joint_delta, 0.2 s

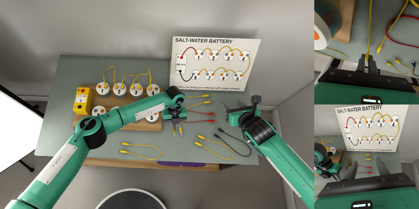R joints 107 63 -117 106 -110 30 31, 699 -318 269, 69 31 -65, 42 -91 1, 56. L joints 69 -6 -82 44 -87 92 71, 605 -115 57, -42 -14 -90, 36 -93 -2, 10. Torso joints 641. Base. Camera 309 -93 1062, 37 8 -93, 23 -97 1

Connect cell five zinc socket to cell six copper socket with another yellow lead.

R500500500500500500500500 L555500468574468536528490 B500500500
